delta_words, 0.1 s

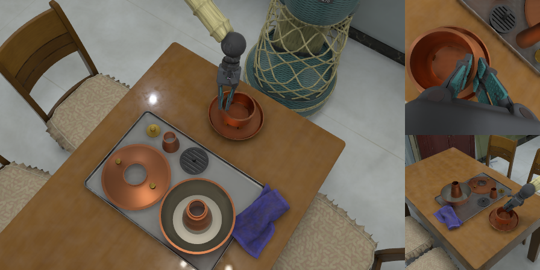R 88 1299 714, -10 85 -51, -98 -1 18, 14. Camera 2181, 0 91 41, 100 0 0

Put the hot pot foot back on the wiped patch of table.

R left 10 up 3 away 8 tipnear 1 tipright 1 close 14
